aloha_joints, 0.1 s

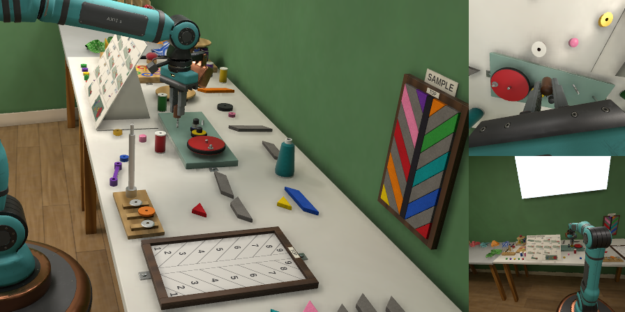R joints 12 -9 111 1 77 -22, 553 -99 115, 0 1 -100, -17 98 1, 21. Base. Camera -290 -1435 690, 57 71 -41, 80 -59 8
[0.205, -0.153, 1.941, 0.011, 1.349, -0.382, 0.19, 0.000, 0.000, 0.000]

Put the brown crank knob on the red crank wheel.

[0.339, -0.099, 1.884, 0.004, 1.353, -0.698, 0.00, 0.000, 0.000, 0.000]
